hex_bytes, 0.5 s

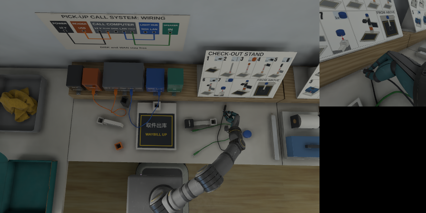R 377 1250 241, -47 66 59, 79 0 62, 0, tips 13 30 104, 14 47 106, 6 37 54. Base. Camera 1314, 0 98 22, 100 0 0

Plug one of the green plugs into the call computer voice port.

81E5FD832B687F3518FFF7FD7F28017FA810806800800800800800800
